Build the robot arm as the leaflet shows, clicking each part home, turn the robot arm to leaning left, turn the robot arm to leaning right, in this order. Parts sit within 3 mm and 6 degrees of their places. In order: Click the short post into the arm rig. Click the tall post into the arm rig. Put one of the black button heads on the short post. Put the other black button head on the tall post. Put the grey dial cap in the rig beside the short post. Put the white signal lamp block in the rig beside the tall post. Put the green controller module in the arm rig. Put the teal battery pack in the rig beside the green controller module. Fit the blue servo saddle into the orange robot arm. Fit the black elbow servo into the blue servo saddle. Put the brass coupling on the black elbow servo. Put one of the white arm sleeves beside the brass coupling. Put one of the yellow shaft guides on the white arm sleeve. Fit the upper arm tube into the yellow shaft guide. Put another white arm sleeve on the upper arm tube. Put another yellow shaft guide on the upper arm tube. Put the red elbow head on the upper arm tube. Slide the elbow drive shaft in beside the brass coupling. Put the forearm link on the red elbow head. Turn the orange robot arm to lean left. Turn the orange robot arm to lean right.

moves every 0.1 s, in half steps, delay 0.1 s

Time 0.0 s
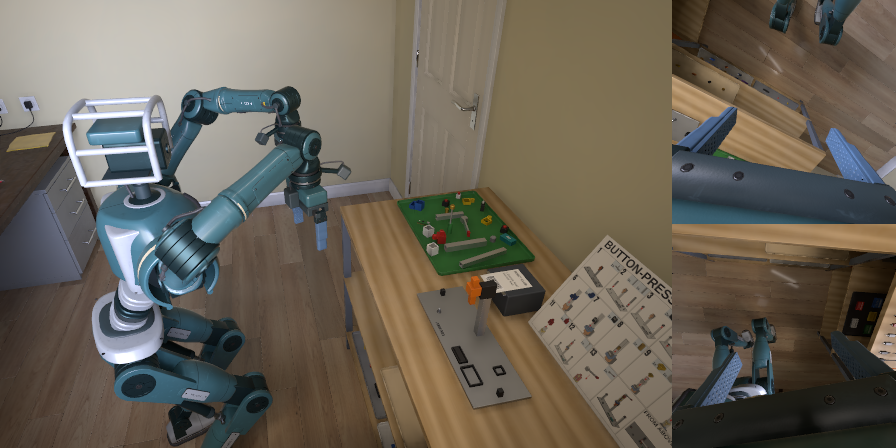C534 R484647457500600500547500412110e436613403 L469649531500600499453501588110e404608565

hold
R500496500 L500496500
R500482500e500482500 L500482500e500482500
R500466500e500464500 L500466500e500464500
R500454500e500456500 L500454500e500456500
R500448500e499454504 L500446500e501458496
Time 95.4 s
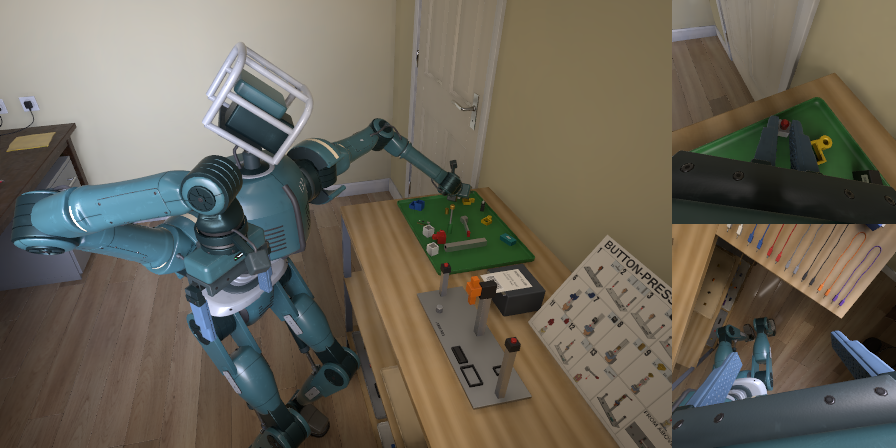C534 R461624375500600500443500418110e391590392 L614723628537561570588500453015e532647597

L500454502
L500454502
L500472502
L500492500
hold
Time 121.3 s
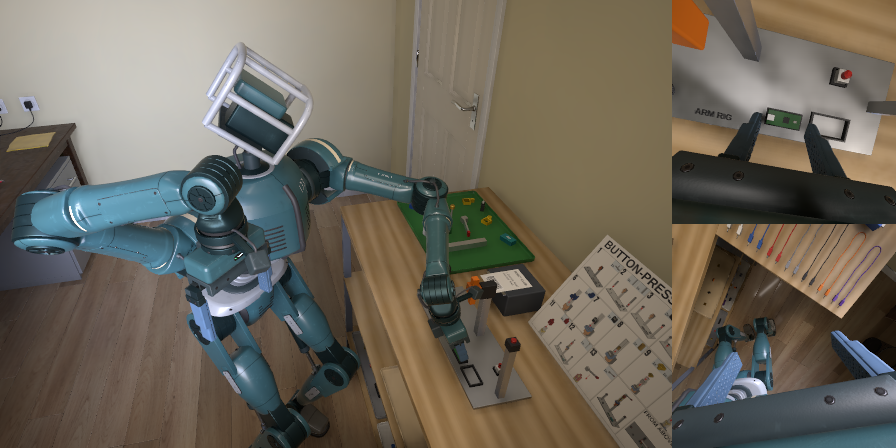C534 R461624375500600500443500418110e391590392 L569717437532594507518501402053e559650506

L481432539
L488436567502500500512
L493446586
L497458597
L498460601500496502500
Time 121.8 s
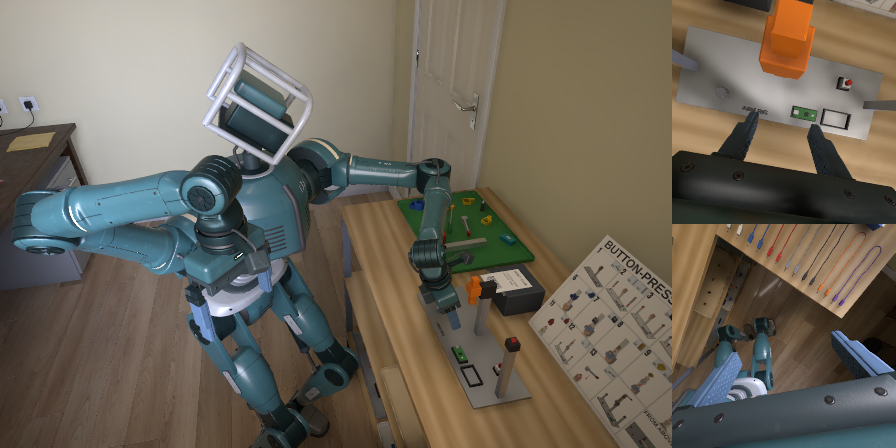C534 R461624375500600500443500418110e391590392 L565701452533594507518502402065e564643524

L498462599499494504500
L500462602499492506500e497478599
L508466603499492504500
L518474603501492504500
L533486599501492504500
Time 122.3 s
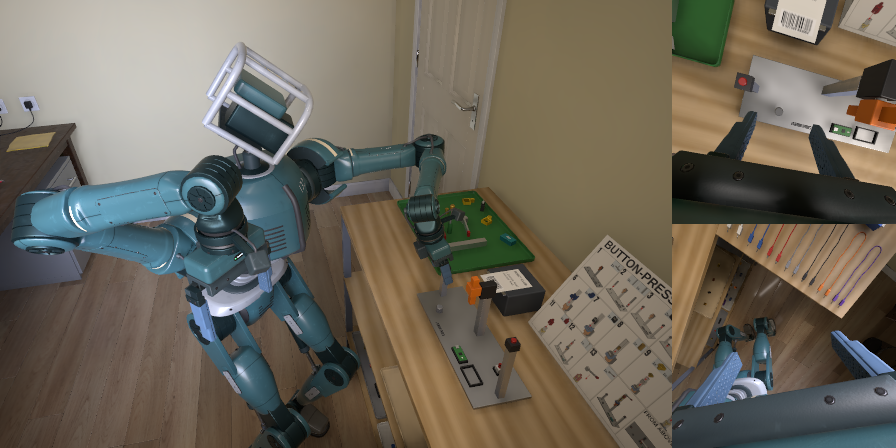C534 R461624375500600500443500418110e391590392 L566690480529595508523501403065e563638552

L549500592499492504500
L562510586499492504500
L572520576499494504500
L577526569499494504500
L579528567499492504500
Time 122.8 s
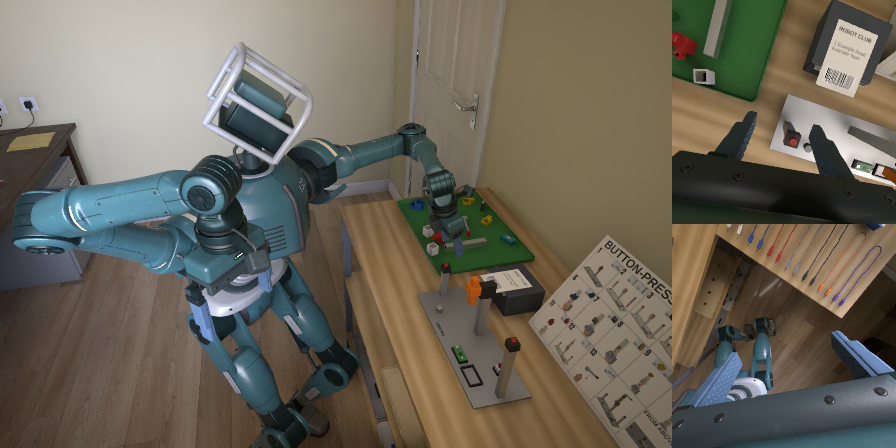C534 R461624375500600500443500418110e391590392 L581692503525596508530501405065e554642573

L579530567499492504500
L578528565500494502500
L577528567500494502500
L577528567498492502500e494500513
L578528565498492502500
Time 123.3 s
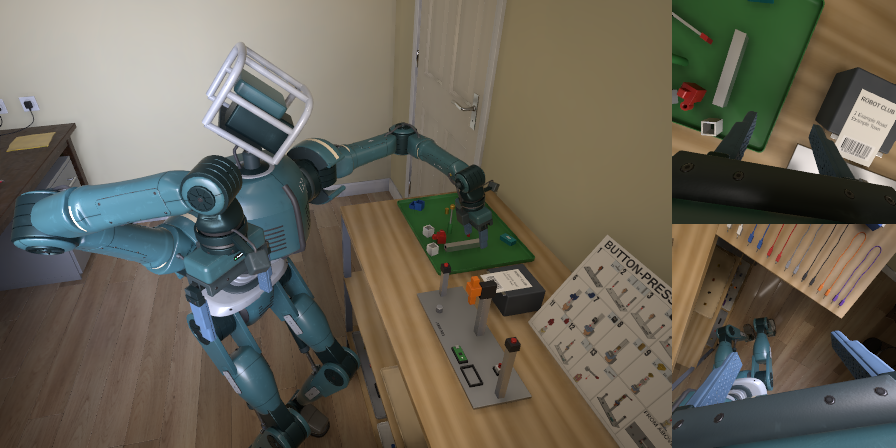C534 R461624375500600500443500418110e391590392 L601699520521597509536501407065e550644579

L579528567500492502500
L578528565500494502500
L576528564498494502500
L574528566498492502500
L573530568497492504500
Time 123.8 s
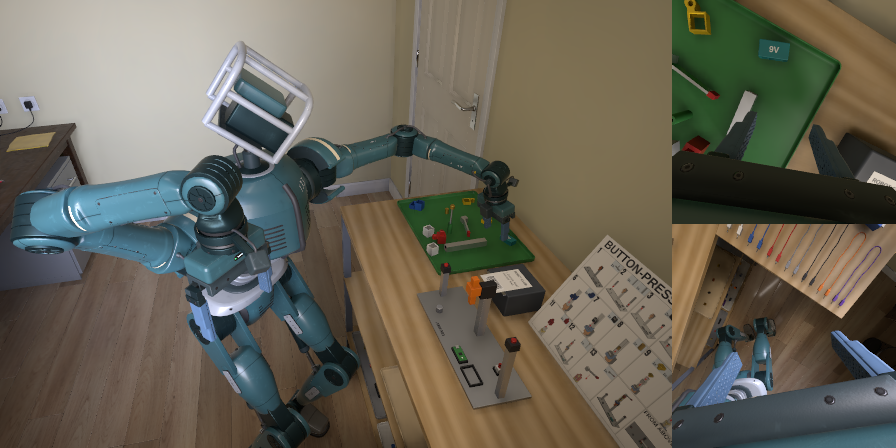C534 R461624375500600500443500418110e391590392 L624708541517598509543500410065e552646576

L562526560498494502500
L546522547500496500500
L527514529500498500500
L512504510
L504500501
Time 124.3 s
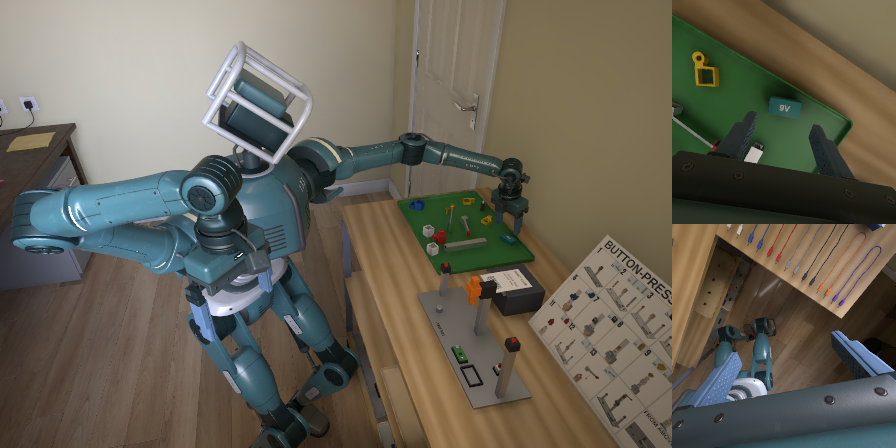C534 R461624375500600500443500418110e391590392 L636714554515599508547500411065e556649569

hold
hold
hold
L504522501500496500500
L508544501500492500500
L508548501
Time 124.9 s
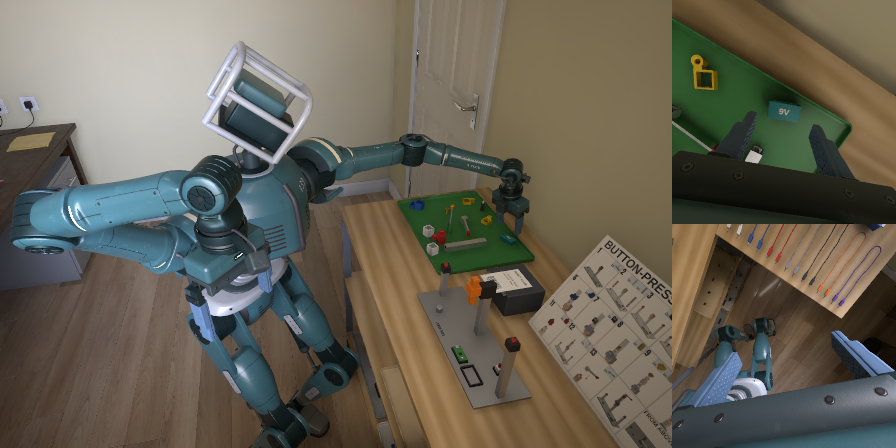C534 R461624375500600500443500418110e391590392 L637717554515599508548500412065e557650566

L506540503
L504528503
L502520500
L502512500
hold
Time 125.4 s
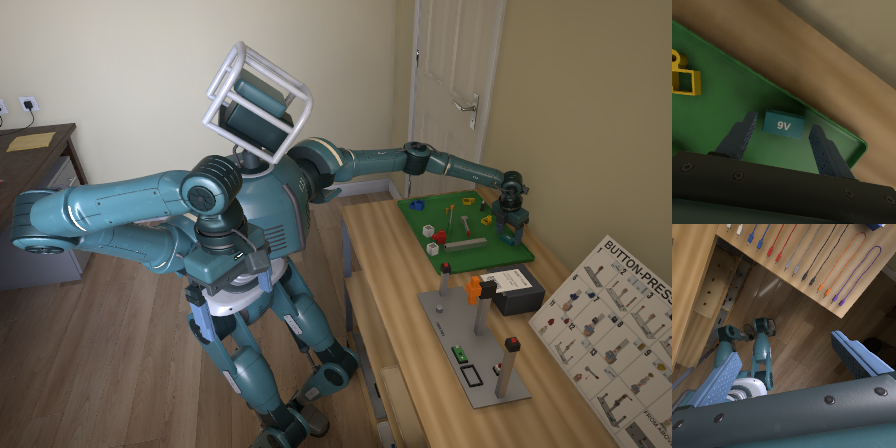C534 R461624375500600500443500418110e391590392 L638726554515599509549500413065e558654563

hold
L500498500500500500460
L500498500500500500460
L500500500500500500460
L500500500500500500460
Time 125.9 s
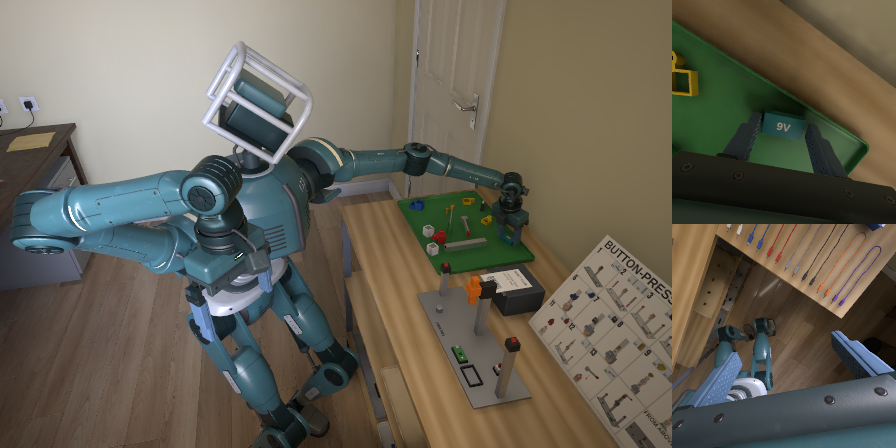C534 R461624375500600500443500418110e391590392 L638726555515599509549500413048e558654563

L500500500500500500460
L500500500500500500490
L500498500500500500490
L500480500500500500490
L500462500
L500452502
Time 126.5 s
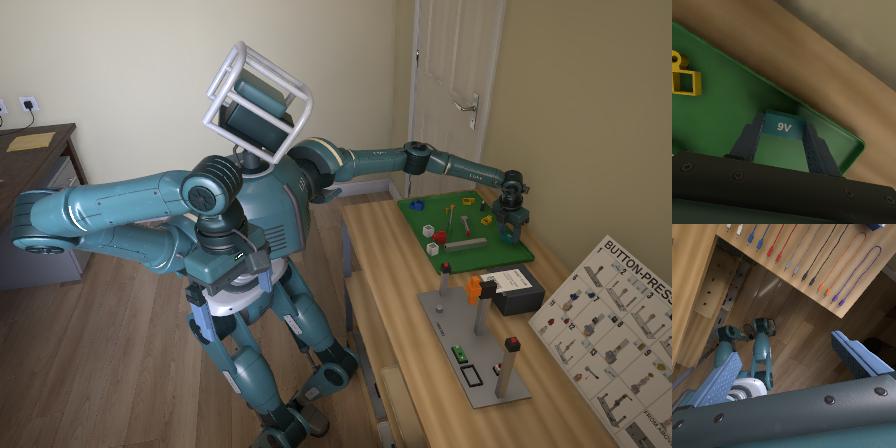C534 R461624375500600500443500418110e391590392 L638722555515598509549500413047e558652564

L500454500e498472510
L500472500e501482504
L500490500
hold
hold
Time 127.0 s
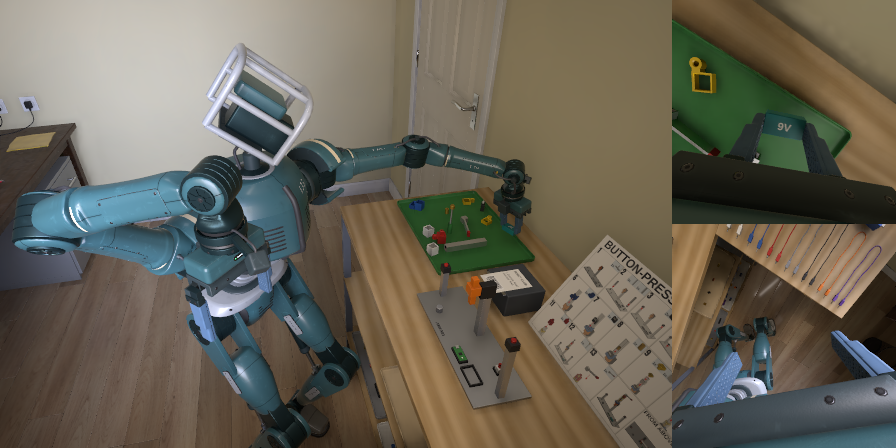C534 R461624375500600500443500418110e392591392 L638715555515599509549500413047e558649566

L480486488
L460470476
L441456469
L430448461
L422446458
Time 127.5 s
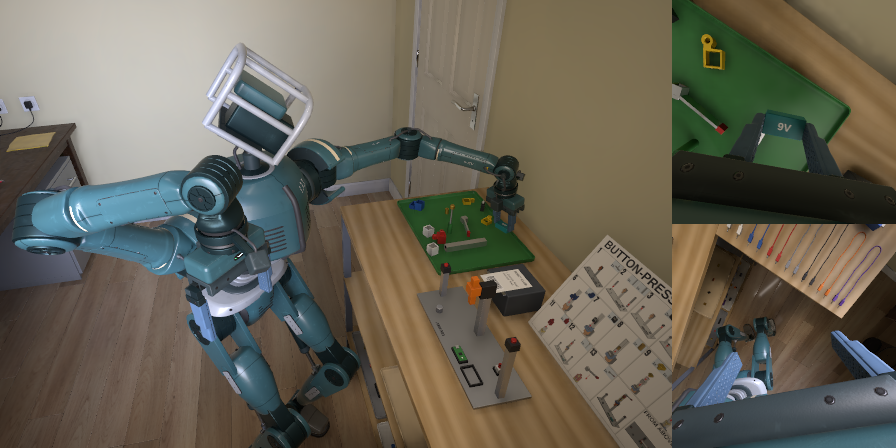C534 R461624375500600500443500418110e392591392 L628708549515598509549500413047e554646574

L421446455
L421444455500502502500
L421442455500504502500
L423446454500504502500
L422450445500506502500
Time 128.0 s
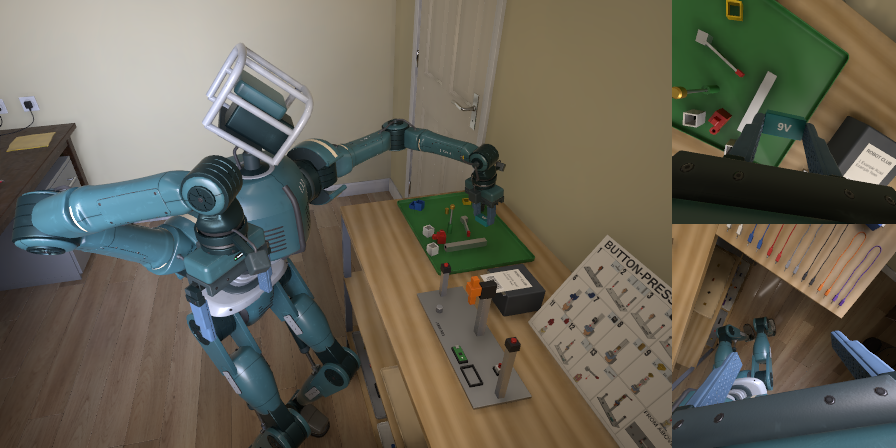C534 R461624375500600500443500418110e392591392 L607693537516598508548500412047e546643585

L424458436500506502500
L430466428500506502500
L437476420500506500500e524486470
L441484412500508500500e532484457
L446492407500508502500e538486444
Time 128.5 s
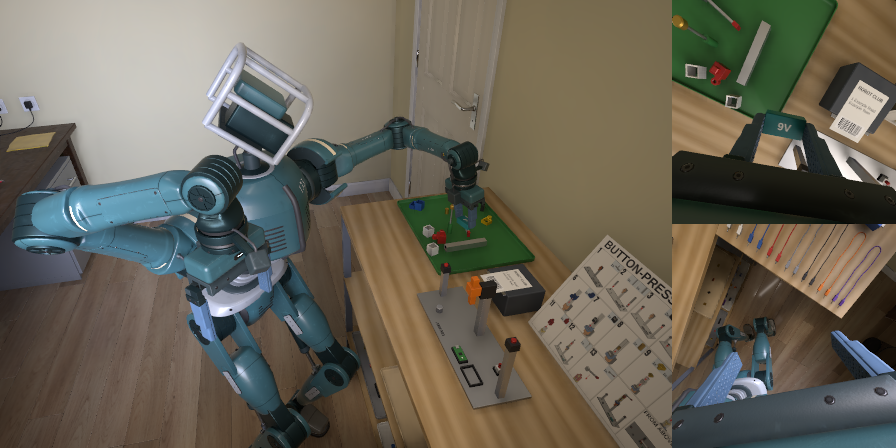C534 R461624375500600500443500418110e392590392 L588683517516598507542500409047e548641582

L450496406500506502500e540486434
L450498404500506500500
L450498406498506500500
L450498404498506502500
L450496404500506502500
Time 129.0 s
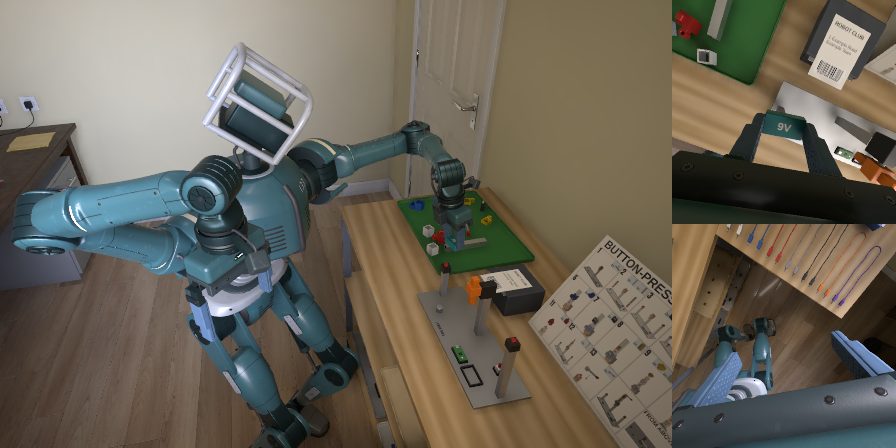C534 R461624375500600500443500418110e391590392 L574682491516598507537500407047e558637564

L452496406500506500500e522484409
L451496408498506500500e515482407
L450496406498508500500
L450498404498508500500
L454502404500506500500
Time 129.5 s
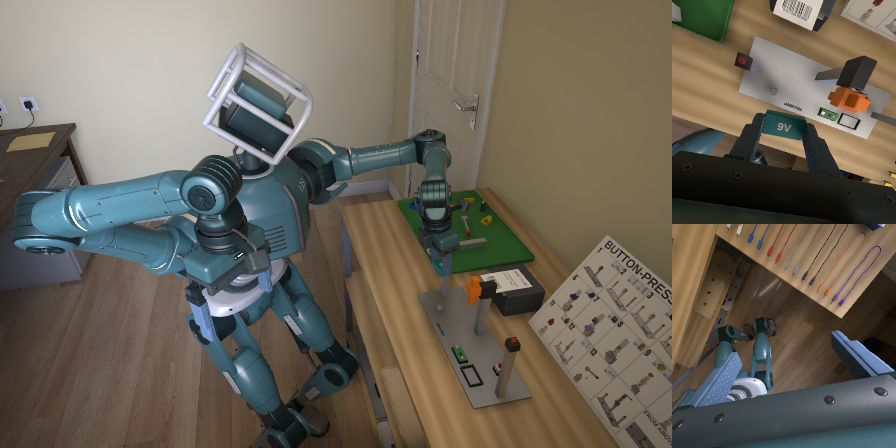C534 R461624375500600500443500418110e391590392 L559681462517598505530500405047e564633533

L458508405500506500500
L472524406498506500500
L492542409498506500500
L518562424498506500500
L537576442498508500500
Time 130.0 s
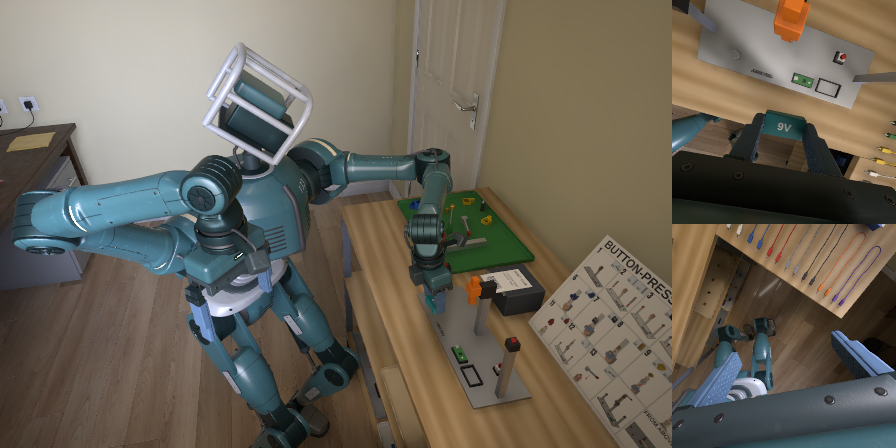C534 R461624374500600500443500418110e391590392 L554688439517598505526500403047e561635512

L547584452498508500500
L552584459498506500500
L553584463498506500500
L553580465500506498500
L542564471
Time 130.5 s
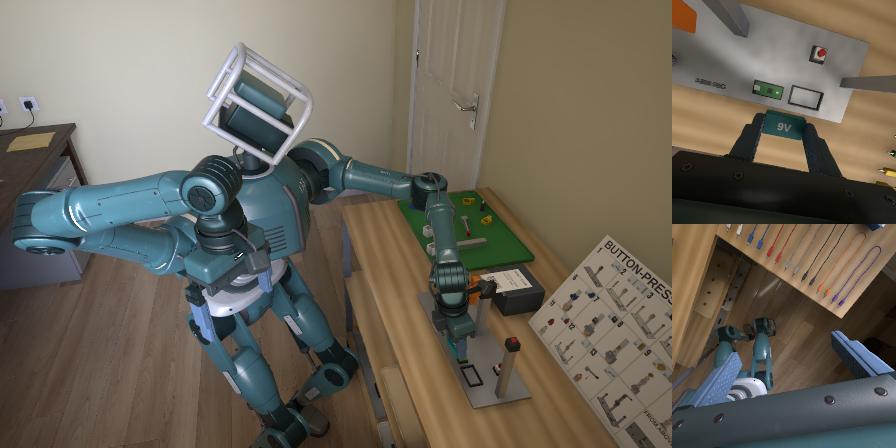C534 R461624375500600500443500418110e391590392 L566711427516599503520500402047e558647501

L530546479
L520524491498502500500
L508508499
hold
hold
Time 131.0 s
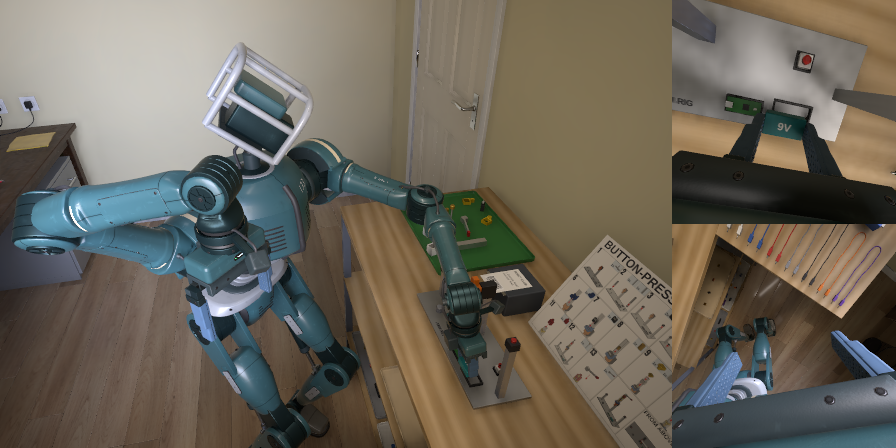C534 R461624375500600500443500418110e391590392 L572719423517599503518500402047e554652495

L511506494
L521514487500498500500
L514514490
L503508496
hold
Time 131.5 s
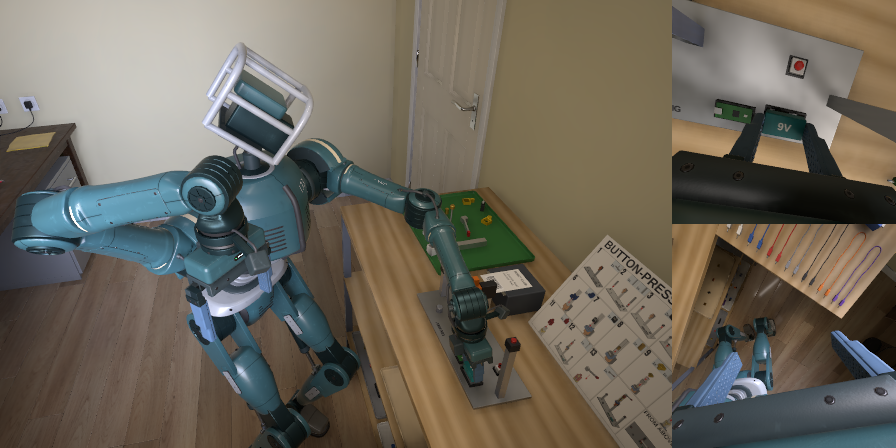C534 R461624374500600500443500418110e391590392 L575721421517599503519500402047e553654493

hold
hold
L500510500
L500518500
L500522500
L502526502
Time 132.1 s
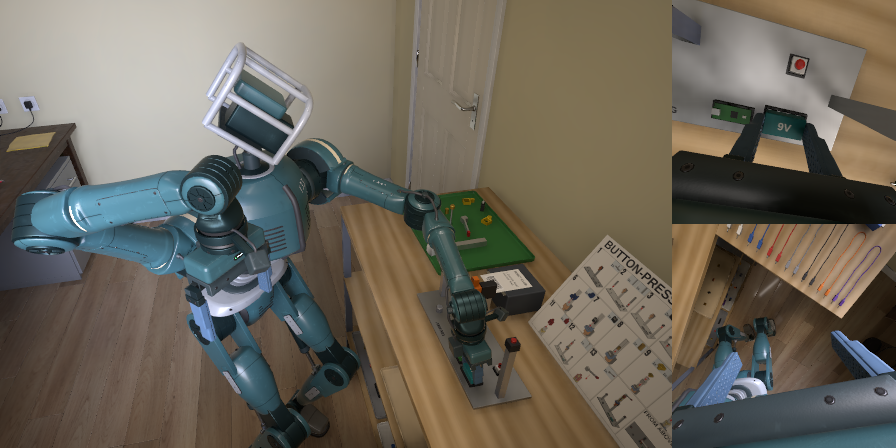C534 R461624375500600500443500418110e391590392 L575723421517599503519499402047e552655492

L502532502500502502500
L502534502
hold
hold
hold
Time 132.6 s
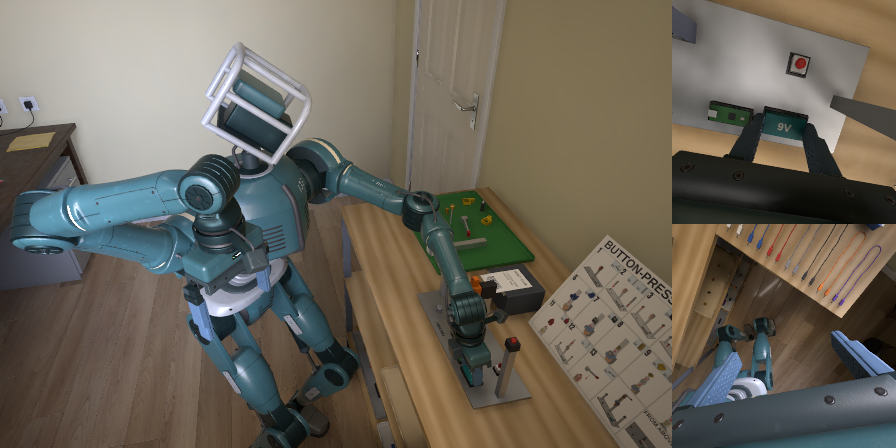C534 R461624375500600500443500418110e391590392 L575724421517599503519499402047e552656492

L502532502
L502536502
hold
hold
L502520502
L502506502
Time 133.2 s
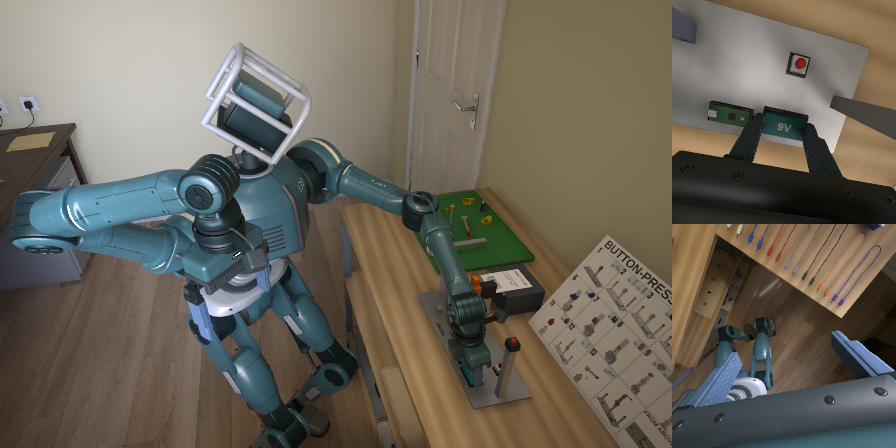C534 R461624375500600500443500418110e391591392 L575724421517599503519499402047e552656492

L500500502500500500500
L500498500
hold
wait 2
L500498500500500500510
hold
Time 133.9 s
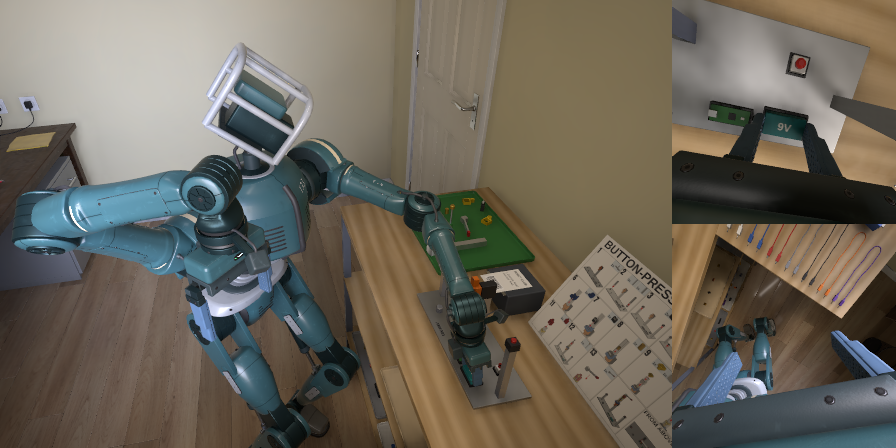C534 R461624374500600500443500418110e392590392 L575724421517599503519499402047e552656492

hold
hold
L500492500
L496474499
L492456499
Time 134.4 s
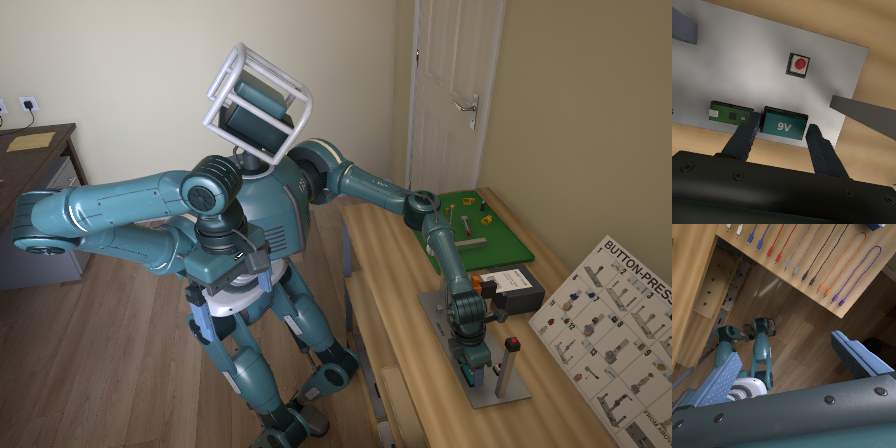C534 R461624375500600500443500418110e392590392 L575723421517599503519499402057e552655492

L490442500
L485434514500508498500
L477432537500522498500
L473438560500532498507
L470450578500536498500
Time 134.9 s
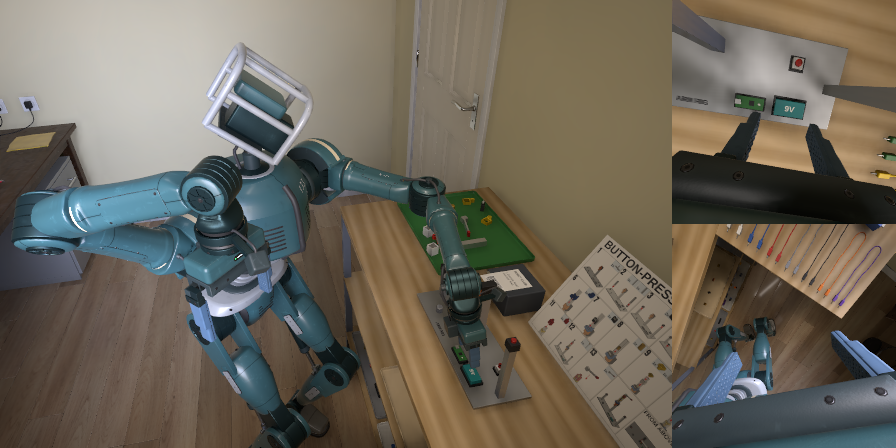C534 R461624374500600500443500418110e391590392 L571708425518598501511499401057e557647499

L468460590502536498500e531466597
L469466594502536498500
L469466594500536498500
L467466594500536498500
L469468594502536498500
